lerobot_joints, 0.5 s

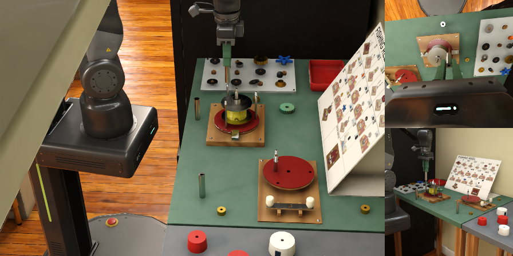R joints -30 12 104 0 65 20, 389 112 185, 0 -1 -100, -17 99 -1, 14. Torso joints 464. Base. Camera 729 -1367 1041, -24 78 -58, 96 26 -4
{"j1.pos": -29.7, "j2.pos": 11.6, "j3.pos": 103.7, "j4.pos": -0.2, "j5.pos": 64.8, "j6.pos": 20.1, "grip.pos": 13, "t1.pos": 463.8, "forward.pos": 0.0, "left.pos": 0.0, "turn_left.pos": 0.0}

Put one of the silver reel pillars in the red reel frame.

{"j1.pos": -29.7, "j2.pos": 15.9, "j3.pos": 107.8, "j4.pos": -0.3, "j5.pos": 56.5, "j6.pos": 20.2, "grip.pos": 0, "t1.pos": 463.8, "forward.pos": -0.2, "left.pos": 0.1, "turn_left.pos": 0.0}
